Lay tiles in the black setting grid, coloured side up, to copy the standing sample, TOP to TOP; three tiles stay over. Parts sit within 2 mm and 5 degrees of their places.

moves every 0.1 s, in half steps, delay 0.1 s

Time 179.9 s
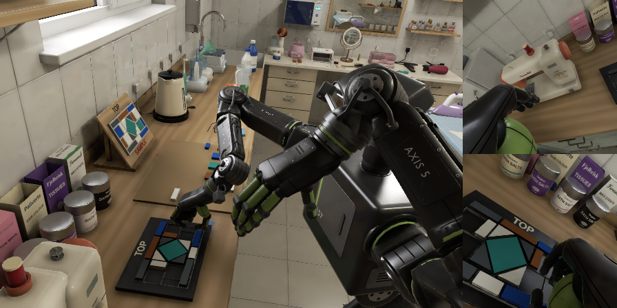C529 R485668450498600492401500516011t518529606i518566608m506543574r490540566l478539560e514600525 L526584361500600500598499521096t515512623i521394624m504394625r487393622l472396602e577570303

R499496618503498500500e626540602
R499496618e632546582
R499496618
R499496618502500501500
R501498619504500501500
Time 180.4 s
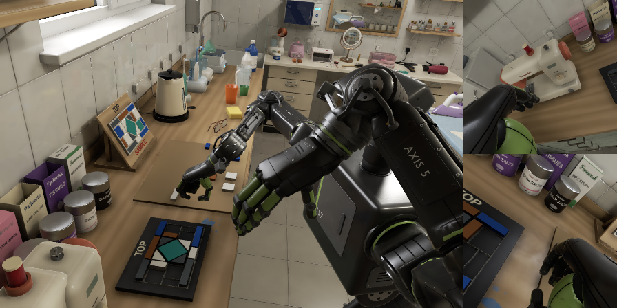C529 R485667484500600494401501515011t518529606i518566608m506543574r490540566l478539560e548612550 L526584362500600500598499521096t515512623i521394624m504394625r487393622l472396602e577570303

R501498619
R501500619503498500500
R501500619504498501500e582536497
R501500619e565530493
R502500618503500500500e548522492
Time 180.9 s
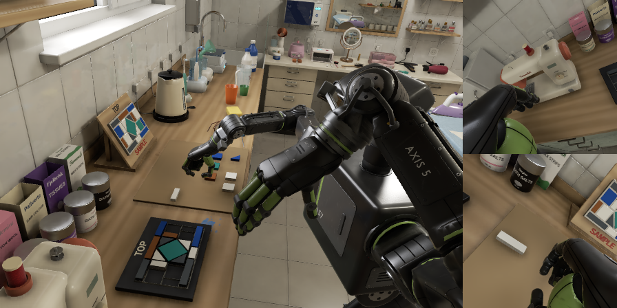C529 R486667517501600496401501514011t518529606i518566608m506543574r490540566l478539560e577625553 L527584362500600500598500521096t515512623i521394624m504394625r487393622l472396602e577570303

R502502618e536514493
R502502618504498501500e525508495
R504504619e515504497
R505506617504500498500e506502499
R505506617506500499500e494502501
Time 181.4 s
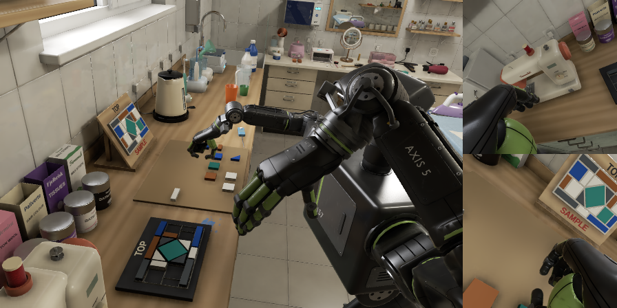C529 R488669550501600497401501513011t518529606i518566608m506543574r490540566l478539560e587628551 L527584362500600500598500521096t515512623i521394624m504394625r487393622l472396602e577570303

R505506615e486502501
R505508607503500500500e479498504
R505510592504500498500e476496504
R505510576
R504512555
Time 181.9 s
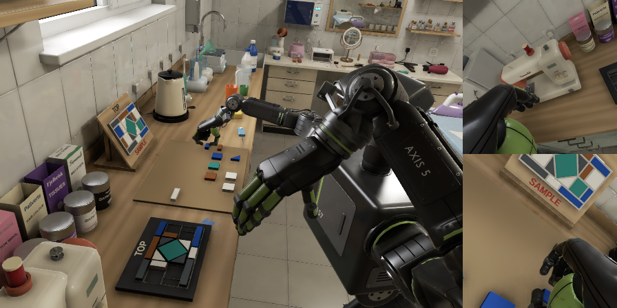C529 R490672581502600499401502513011t518529606i518566608m506543574r490540566l478539560e582628552 L527584362500600500598500521096t515512623i521394624m504394625r487393622l472396602e577570303

R503514534
R502508517
hold
hold
hold
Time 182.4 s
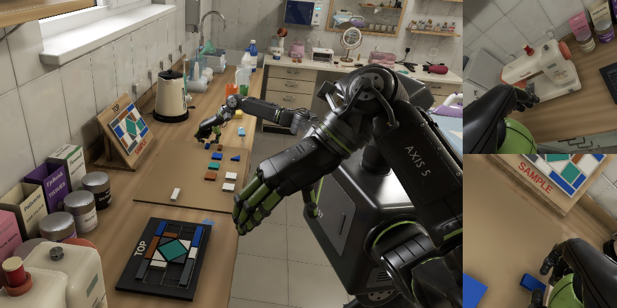C529 R491675590502600499401503513011t518529606i518566608m506543574r490540566l478539560e579627552 L527584362500600500598500521096t515512623i521394624m504394625r487393622l472396602e577570303

R500498497
hold
R498498493
hold
hold
hold
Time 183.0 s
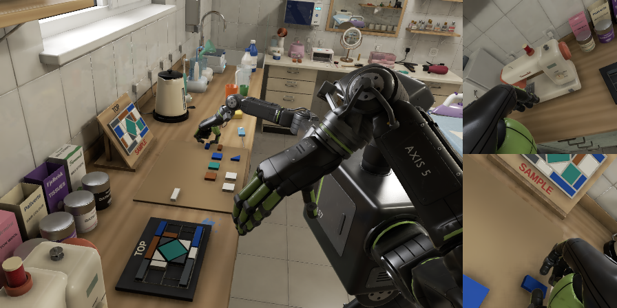C529 R490675589502600500401502513011t518529606i518566608m506543574r490540566l478539560e579627552 L527584362500600500598500521096t515512623i521394624m504394625r487393622l472396602e577570303

R501510498502500501500
R503520497
R503514497
hold
hold
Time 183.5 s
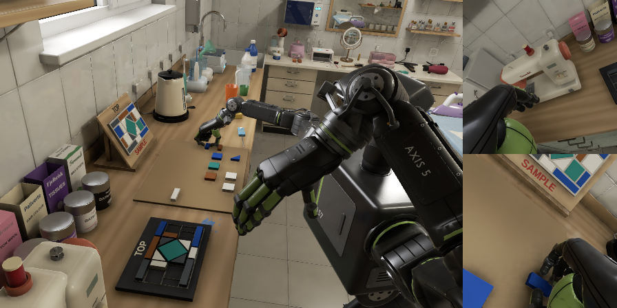C529 R491678589502600500401502513011t518529606i518566608m506543574r490540566l478539560e580628552 L527584362500600500598500521096t515512623i521394624m504394625r487393622l472396602e577570303

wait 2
Rt500505500i500495500
hold
Ri500495500
Ri501494500
Rt500499499i500497498
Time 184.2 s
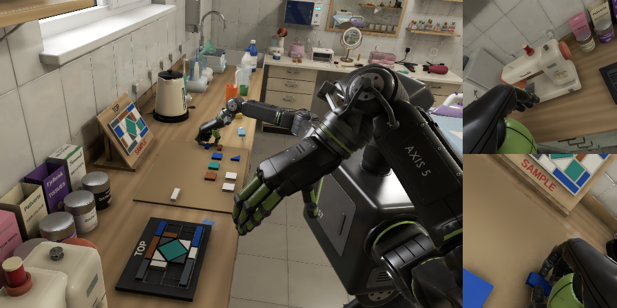C529 R491678589502600500401502513005t518533607i518562609m506543574r490540566l478539560e580628552 L527584362500600500598500521096t515512623i521394624m504394625r487393622l472396602e577570303

Rt500501498i501496497m500501498r500500498l501500498
Rm500500497r500500497
Rt501505498i501495498m500500497l501500497
Rm500500497r500500497
Rt500506498i501493498m500500497r500500497l500500498
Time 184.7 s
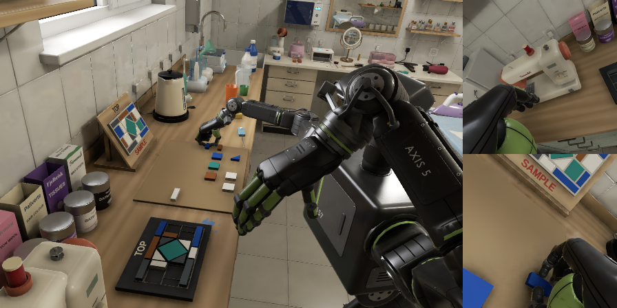C529 R491678589502600500401502513005t518532606i518561608m506543571r490540563l479539557e580628552 L527584362500600500598500521096t515512623i521394624m504394625r487393622l472396602e577570303

Ri501493497m500500497r500500497l500500498
Rt500507497i501492496m500500497r500500497l500500498
hold
R500498497t501508496i502491495m500500497r500501498l500501498
R499488494500498500500
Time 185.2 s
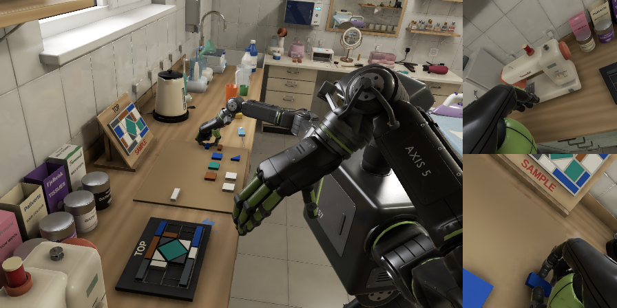C529 R491677589502600500401502513005t518532606i518560608m506543567r491540559l479539554e580628552 L527584362500600500598500521096t515512623i521394624m504394625r487393622l472396602e577570303

R499478486500496500500
R499470466500490500500t501509496m500501498r499501498l500501498
R499468445500482500500
R498470423500474500500e513506497
R496474407500468500500m500501499r500501499l500501499e510508498
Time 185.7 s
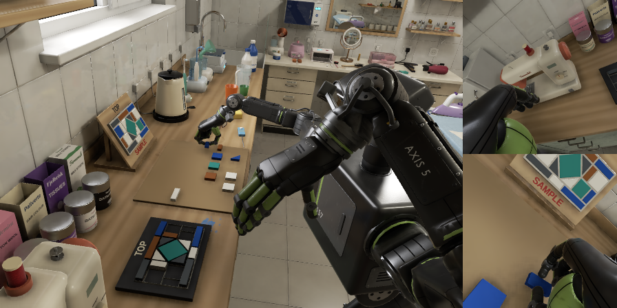C529 R490671580502600500400502502005t518532607i518560608m506544563r490542557l478541551e582628552 L527584362500600500598500521096t515512623i521394624m504394625r487393622l472396602e577570303

R495478398500466500500e507506498
R496482394500464500500e503500500
R496486391498464499500e497500500
R497490389498464499500e492500501
R496490391498462499500e487494503
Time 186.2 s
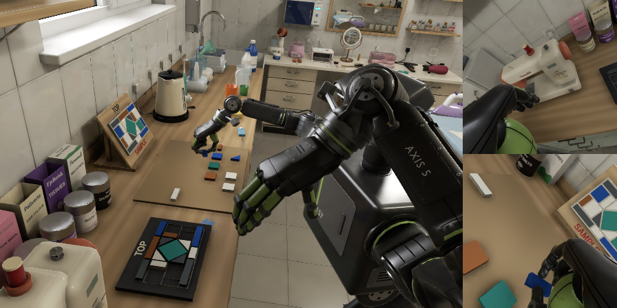C529 R489667552502600501405502470006t518532607i518560608m506545563r490542556l478542551e584629552 L527584362500600500598500521096t515512623i521394624m504394625r487393622l472396602e577570303

R496492391498462499500e479492504
R496494391498464499500e473490504
R496494391499464502500e471486504
R497498389499462502500e463484504
R499498391498462499500e453478503
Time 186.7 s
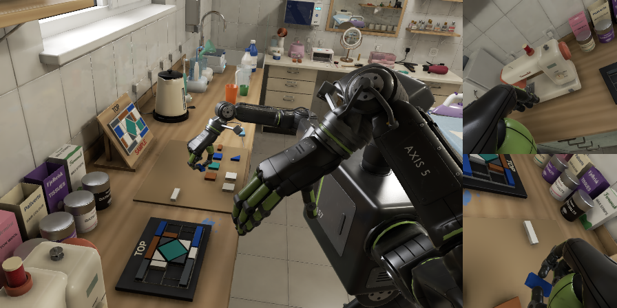C529 R487666522501600501421502438006t518532607i518560608m506545563r490542556l478542551e578626553 L527584362500600500598500521096t515512623i521394624m504394625r487393622l472396602e577570303

R497498392498464499500e445474501
R496500391498464499500
R496500391500464500500
R497502392499464502500
R497504392497464500500
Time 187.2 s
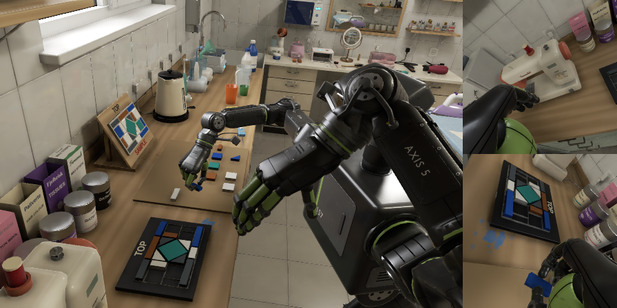C529 R485666493502600502448503415006t518532607i518560608m506545563r490542556l478542551e561618553 L526584362500600500598500521096t515512623i521394624m504394625r487393622l472396602e577570303

R499506393498464499500
R498508398500466500500
R497510405499468502500
R497512418497472500500e426470458
R499514435498478499500
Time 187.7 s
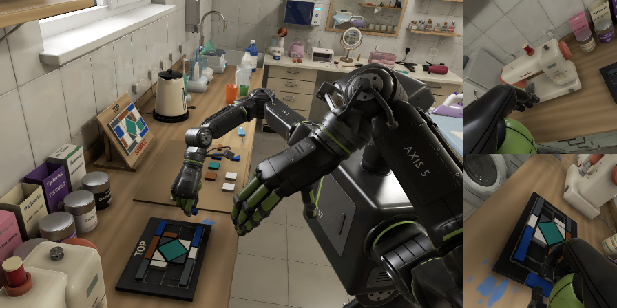C529 R484669465502600502479502402006t518532607i518560608m506545563r490542556l478542551e537607544 L526584361500600500598500521096t515512623i521394624m504394625r487393622l472396602e577570303

R500512456500486500500
R501512473499492502500
R500508487
hold
hold
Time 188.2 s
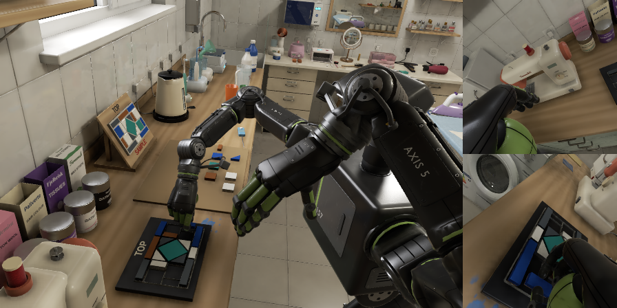C529 R484673456502600502489502401006t518532607i518560608m506545563r490542556l478542551e526604537 L526584361500600500598499521096t515512623i521394624m504394625r487393622l472396602e577570303

hold
hold
hold
R503496503
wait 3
R502506501503500500500
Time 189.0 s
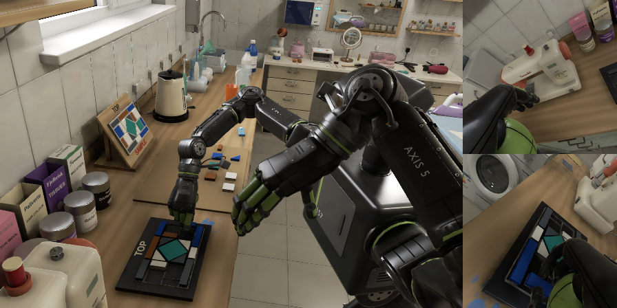C529 R484672456502600501488502401006t518532607i518560608m506545563r490542556l478542551e527604538 L526584361500600500598499521096t515512623i521394624m504394625r487393622l472396602e577570303

R502514501504500501500
R503514500
R503510500
hold
hold
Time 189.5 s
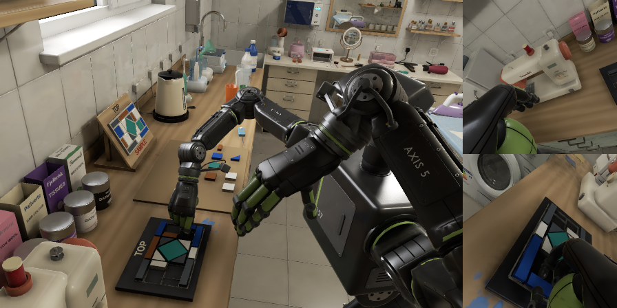C529 R484676457501600503488504401006t518532607i518560608m506545563r490542556l478542551e526605537 L526584361500600500598499521096t515512623i521394624m504394625r487393622l472396602e577570303

R501498498
hold
hold
hold
R503498500t500505497i500496498
Rt499500500i500499500
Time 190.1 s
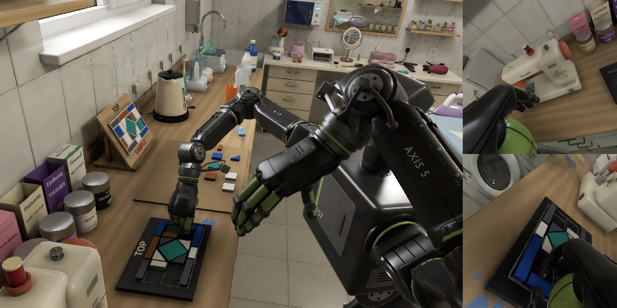C529 R484676456501600503488504401006t518532607i518560608m506545563r490542556l478542551e526605537 L526584361500600500598499521096t515512623i521394624m504394625r487393622l472396602e577570303

Rt500497501i500502500
Rt500496502i500503500
Rt501497500
Rt500500499i500503500m500499505r500498503l500499501
Rm500499506r500498506l501498505
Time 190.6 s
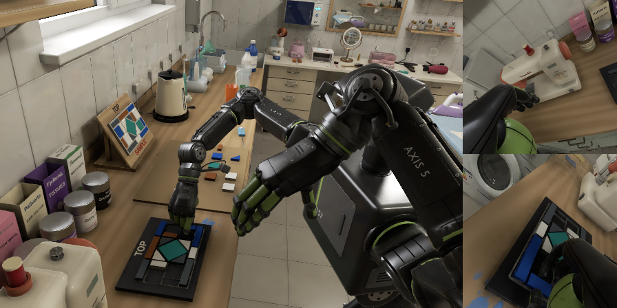C529 R484676456501600503488504401011t518529608i518563608m506545563r490542556l478542551e526605537 L526584361500600500598499521096t515512623i521394624m504394625r487393622l472396602e577570303

Rm500500506r500498506l500498504
Ri499500499m500500506r500500503l501498506
Rm500499505r500500502
Rm500499504r500500502l501500504
Rm500500502r500500502l500500502
